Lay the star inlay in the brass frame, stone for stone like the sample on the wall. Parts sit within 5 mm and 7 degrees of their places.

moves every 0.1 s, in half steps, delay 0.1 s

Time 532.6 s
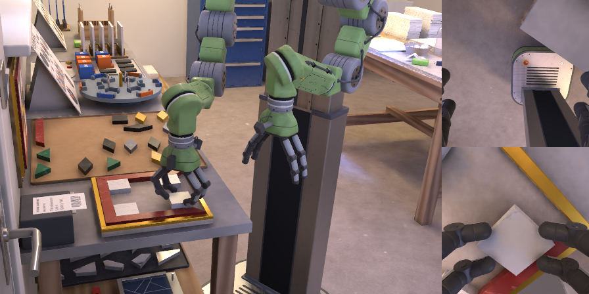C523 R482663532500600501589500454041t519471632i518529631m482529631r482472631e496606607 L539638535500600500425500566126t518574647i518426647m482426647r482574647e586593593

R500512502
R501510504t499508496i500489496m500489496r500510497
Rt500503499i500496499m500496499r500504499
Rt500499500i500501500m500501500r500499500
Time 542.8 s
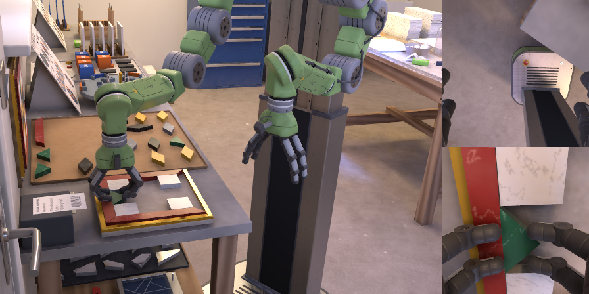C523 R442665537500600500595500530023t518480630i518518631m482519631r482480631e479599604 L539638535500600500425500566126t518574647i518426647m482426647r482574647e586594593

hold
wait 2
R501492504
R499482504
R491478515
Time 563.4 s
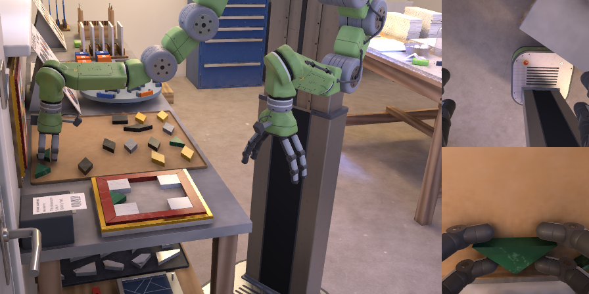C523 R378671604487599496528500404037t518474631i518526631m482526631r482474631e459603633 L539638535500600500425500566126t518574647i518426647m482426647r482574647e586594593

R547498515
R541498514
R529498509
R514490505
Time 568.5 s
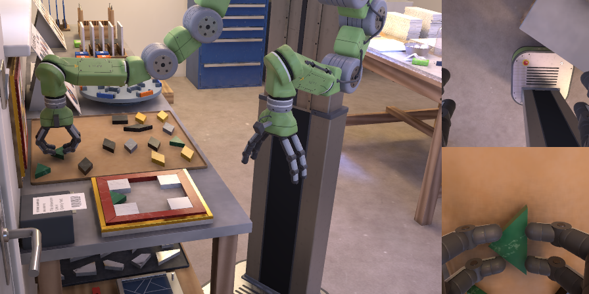C523 R387667607500600500596500527019t518481630i518517630m482516630r482482631e459601633 L539638535500600500425500566126t518574647i518426647m482426647r482574647e586594593

R518454491
R534464481t500506497i500490495m500490495r500512494
R554480468i500489494m500489494r500513493
R572490457t500507497m500488494
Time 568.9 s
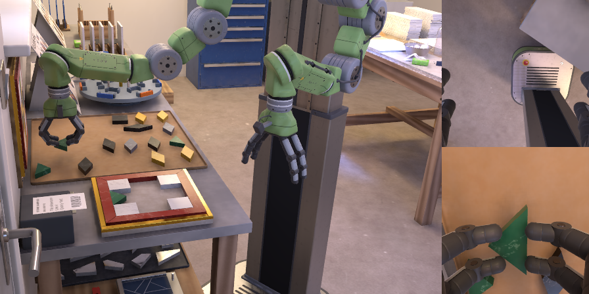C523 R393659603500600500596500527019t518481630i518517630m482516630r482482631e465602632 L539638535500600500425500566126t518574647i518426647m482426647r482574647e586594593

R586496449
R593498445
R597500442500498498500
R597500442
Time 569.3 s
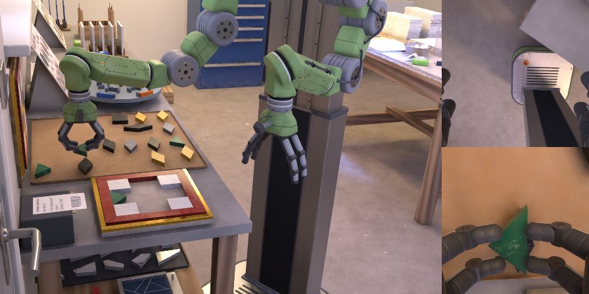C523 R412659591500600500596500527019t518481630i518517630m482516630r482482631e477606632 L539638535500600500425500566126t518574647i518426647m482426647r482574647e586594593

R595498443
R595498445
R595500445500498498500
R595500443
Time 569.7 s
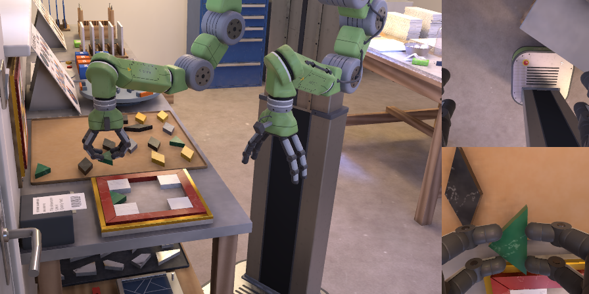C523 R430659580500600501596500528019t518481630i518517630m482516630r482482631e485608632 L539638535500600500425500566126t518574647i518426647m482426647r482574647e586594593

R595498443498498500500
R595500445
R595500443
R595498443
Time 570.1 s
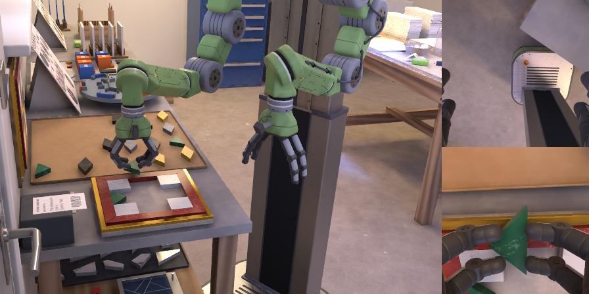C523 R453659566499600500596501529019t518481630i518517630m482516630r482482631e493610631 L539638535500600500425500566126t518574647i518426647m482426647r482574647e586594593

R595498443500498498500
R595498443
R586500449
R574504458
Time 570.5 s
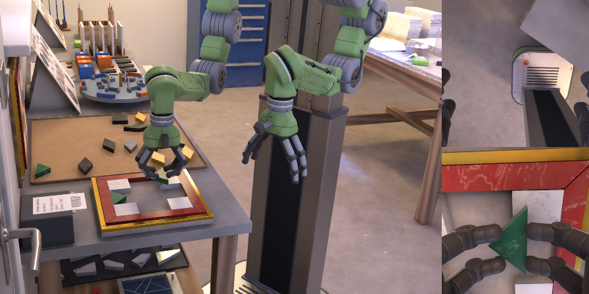C523 R470659555499600501596500530019t518481630i518517630m482516630r482482631e496610627 L539638535500600500425500566126t518574647i518426647m482426647r482574647e586594593

R556508469
R536510480498498499500
R518508491
R505502497
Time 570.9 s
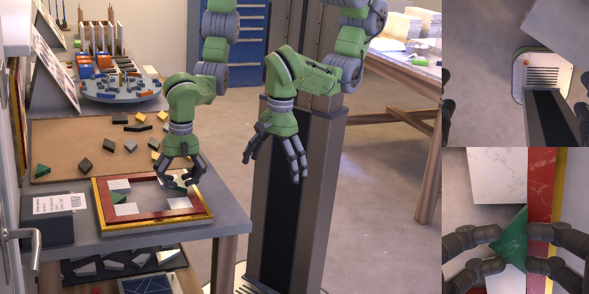C523 R481661549500600500595500530019t518481630i518517630m482516630r482482631e498610623 L539638535500600500425500566126t518574647i518426647m482426647r482574647e586594593

R500500500
hold
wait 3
R499500504
hold
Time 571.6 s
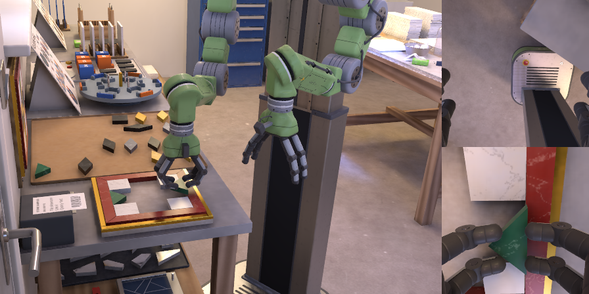C523 R481661549500600500595500530019t518481630i518517630m482516630r482482631e498610623 L539638535500600500425500566126t518574647i518426647m482426647r482574647e586594593

hold
hold
R500502502
R500506502
R500510502
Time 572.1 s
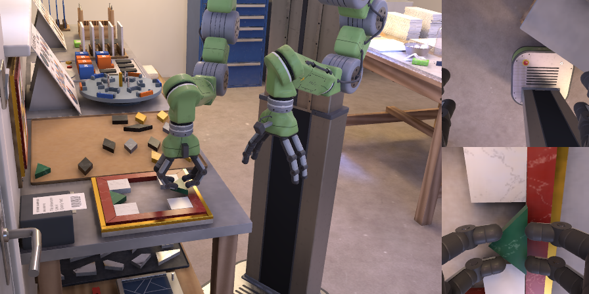C523 R481662549500600500595500530019t518481630i518517630m482516630r482482631e498610624 L539638535500600500425500566126t518574647i518426647m482426647r482574647e586594593

R500512502
R500512502
R500510502t500505497i500491496m500491496r500510495
R500504502500500500500t500502499i500497499m500497499r500504499
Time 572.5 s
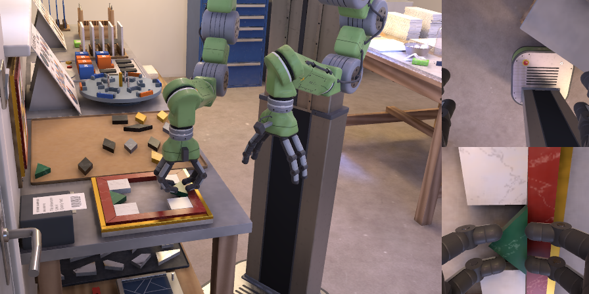C523 R481664549500600500595500530019t518481630i518517630m482516630r482482631e498611624 L539638535500600500425500566126t518574647i518426647m482426647r482574647e586594593

Rt500499500i500501500m500501500r500499500
Rt500498500
Rt500497500i500503500m500502500r500497500
Rt500498500i500504500m500504500r500496500
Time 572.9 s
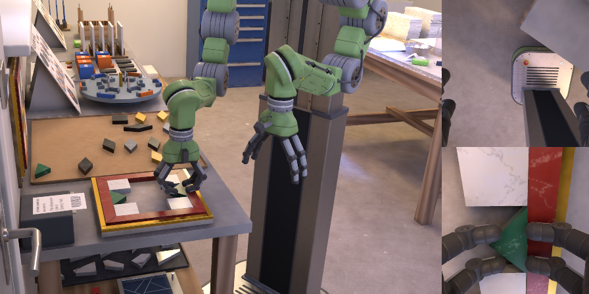C523 R481665549500600500595500530021t518480630i518517630m482517630r482482631e498611624 L539638535500600500425500566126t518574647i518426647m482426647r482574647e586594593

Rr500497500
hold
hold
hold
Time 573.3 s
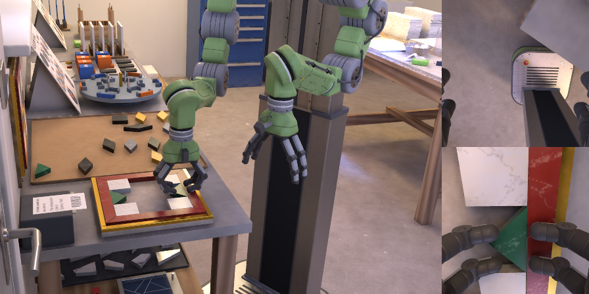C523 R481665549500600500595500530026t518478630i518521630m482521630r482479631e498611624 L539638535500600500425500566126t518574647i518426647m482426647r482574647e586594593

R500490502r500500499
R499482504
R488480509
R473484517t500498500i500503500m500503500r500497500
R453490526500502500500t500496500i500505500m500505500r500496500
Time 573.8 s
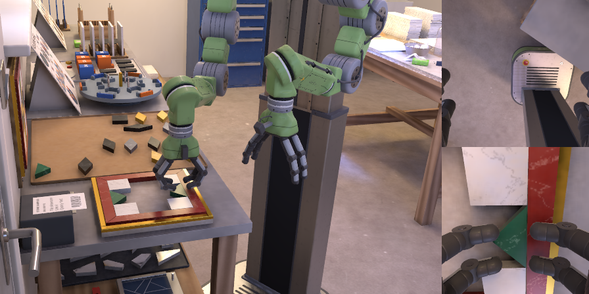C523 R480662550500600500595500530026t518478630i518521630m482521630r482479630e498610624 L539638535500600500425500566126t518574647i518426647m482426647r482574647e586594593

R436496539i500504500
R419498548500504500500
R410498552
R407500555500504502500
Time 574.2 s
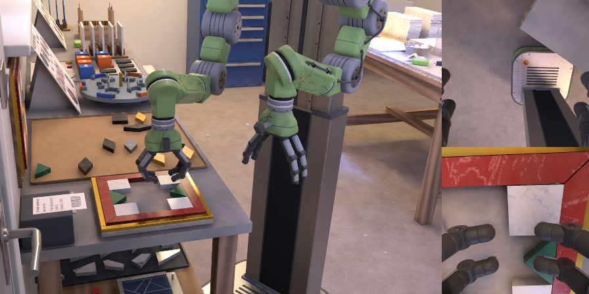C523 R467661557501600500596499529034t518475630i518525630m482525631r482475630e495611628 L539638535500600500425500566126t518574647i518426647m482426647r482574647e586594593

R405500555502504501500
R404500553502504501500
R404498553500504502500
R405498555
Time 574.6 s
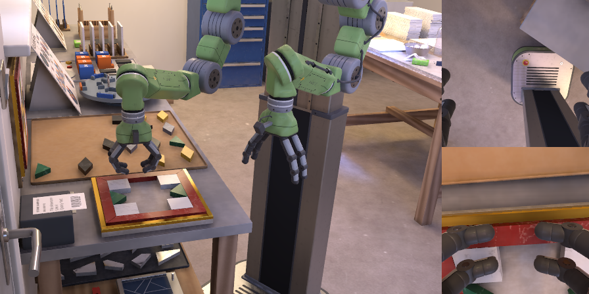C523 R446661568501600500597499526035t518474630i518525630m482526631r482475630e491610630 L539638535500600500425500566126t518574647i518426647m482426647r482574647e586594593

R407498555500504502500
R408500552
R410502550500504502500
R421508545
